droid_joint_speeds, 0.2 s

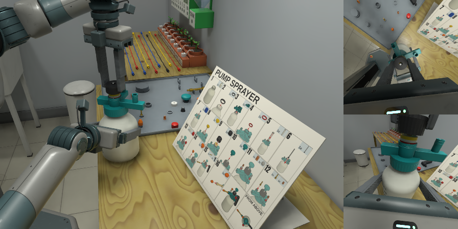R joints 56 23 -77 118 -117 38 -1, 456 188 93, 1 91 -42, 100 -1 0, 117. L joints 112 44 -92 126 110 -91 159, 456 184 247, 0 0 -100, 97 -23 0, 47. Torso joints 630. Base. Camera 836 -485 593, -25 82 -51, 96 29 0

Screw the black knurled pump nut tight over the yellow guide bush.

[0.00, 0.00, 0.00, 0.00, 0.00, 0.00, 0.00, 0.16, -0.04, 0.01, -0.02, 0.03, -0.05, 0.03, 0.02, 0.67, 0.000, 0.000, 0.000, 0.00]
